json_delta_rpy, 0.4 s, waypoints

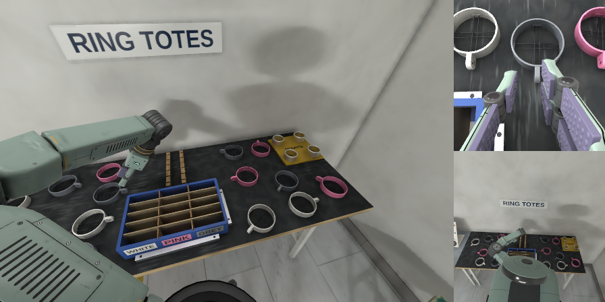R 706 240 91, 0 63 -78, 100 0 0, 26. Base. Head -13 40. Camera 239 -19 549, 75 -17 -64, -22 -97 0

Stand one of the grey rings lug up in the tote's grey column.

{"arm": {"position": {"x": 12.4, "y": 22.8, "z": -25.1}, "rotation": {"roll": 5.9, "pitch": -0.5, "yaw": -1.0}}, "base": {"forward": -0.3, "left": 0.3, "turn_left": 0.0}}
